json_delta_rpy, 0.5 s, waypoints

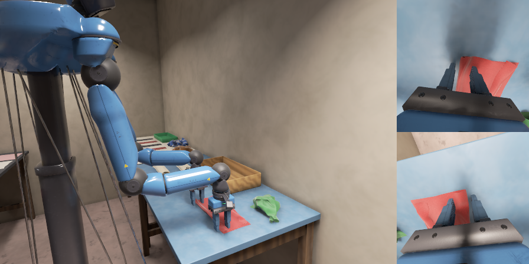R 462 -260 17, 0 0 -100, -100 -3 0, 39. L 451 -25 16, 0 0 -100, 100 5 0, 36. Base. Camera 92 -985 541, 36 92 -17, 93 -37 -4

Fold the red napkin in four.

{"right": {"position": {"x": -2.3, "y": 0.2, "z": 0.2}, "rotation": {"roll": 0.0, "pitch": 0.0, "yaw": 0.5}, "grip": 0.32}, "left": {"position": {"x": -2.3, "y": 0.3, "z": 0.3}, "grip": 0.32}, "base": {"forward": 0.0, "left": -0.1, "turn_left": 0.0}}
